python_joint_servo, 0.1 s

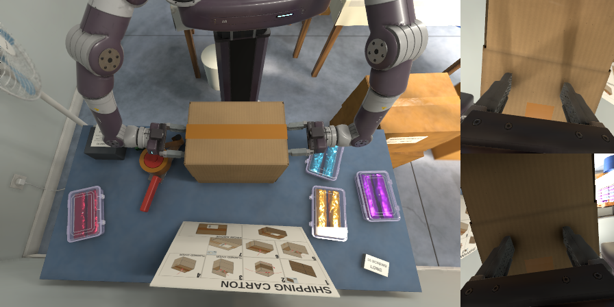R joints 44 88 22 53 -128 -87 13, 387 -259 148, 13 96 -24, -99 14 -1, 81. L joints 13 89 20 56 -113 -84 14, 422 65 150, -13 -97 -20, 99 -13 0, 80. Torso joints 909. Base. Camera 692 -139 825, -34 2 -94, 12 99 -2
right.servo_j([0.768, 1.533, 0.384, 0.925, -2.236, -1.511, 0.227])
right.gripper.move(0.081)
left.servo_j([0.235, 1.560, 0.346, 0.975, -1.979, -1.467, 0.247])
left.gripper.move(0.080)
torso.move(0.909)
base.move(0.000, 0.000, 0.000)

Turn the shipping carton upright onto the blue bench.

right.servo_j([0.764, 1.537, 0.382, 0.932, -2.213, -1.586, 0.223])
left.servo_j([0.230, 1.564, 0.344, 0.977, -1.955, -1.542, 0.243])
